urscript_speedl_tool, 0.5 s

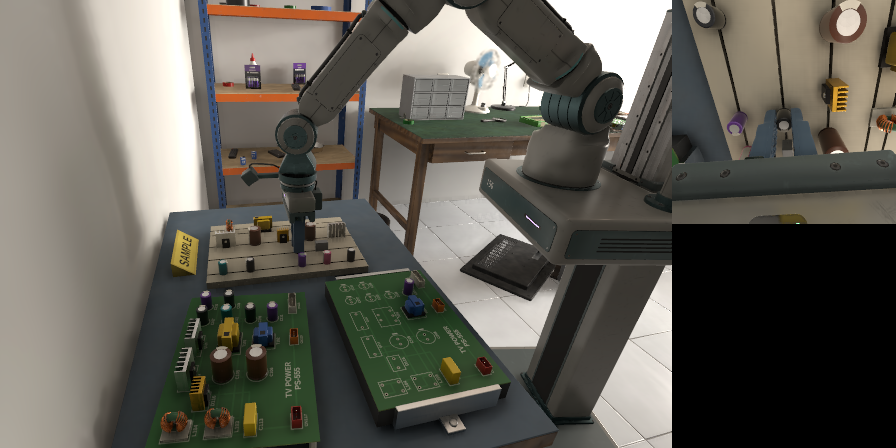R -61 389 675, 0 100 -1, -24 1 97, 15. Camera 423, 2 45 89, 100 -4 0

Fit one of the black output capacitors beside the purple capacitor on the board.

speedl(in_tool([-0.004, -0.005, -0.056, 0.00, 0.00, -0.18]), a=5)
rq_move(254)
